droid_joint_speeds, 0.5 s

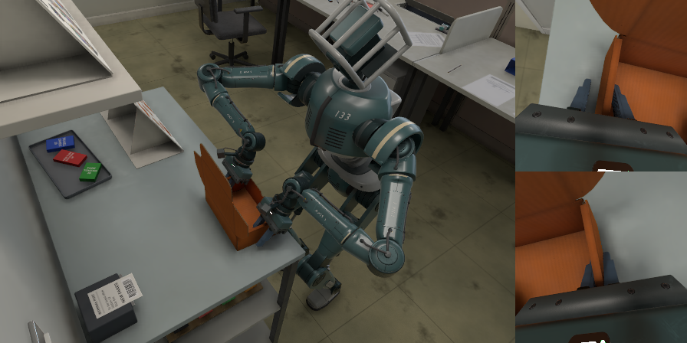R joints 87 37 -108 128 45 -81 104, 418 -117 24, 51 -4 -86, -8 -100 0, 9. L joints 59 41 -76 127 36 -88 75, 437 112 34, 53 -7 -84, -9 -100 3, 36. Torso joints 324. Base. Camera 877 647 983, -44 -57 -70, -82 56 7

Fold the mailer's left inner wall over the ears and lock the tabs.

[0.00, 0.00, 0.00, 0.00, 0.00, 0.00, 0.00, 0.93, 0.00, -0.10, -0.01, -0.03, -0.01, -0.05, 0.03, 0.93, 0.000, 0.000, 0.000, 0.000]
